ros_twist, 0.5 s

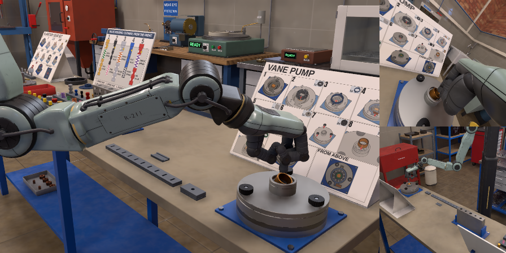R 706 139 117, 24 16 -96, 91 30 28, 0, tips 27 53 96, 23 58 149, 8 52 90, -14 48 80. Base. Camera 622 -575 430, -14 94 -31, 99 15 0

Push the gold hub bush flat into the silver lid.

twist: {linear: {x: -0.005, y: 0.002, z: -0.047}, angular: {x: 0.05, y: -0.07, z: 0.00}}
gripper: {position: 0.000}
thumb: {thumb_x: 0.000, thumb_y: 0.000, thumb_z: 0.000}
index: {index_x: 0.000, index_y: 0.000, index_z: 0.000}
middle: {middle_x: 0.000, middle_y: 0.000, middle_z: 0.000}
ring: {ring_x: 0.000, ring_y: 0.000, ring_z: 0.000}
cmd_vel: {linear: {x: 0.000, y: 0.000}, angular: {z: 0.000}}
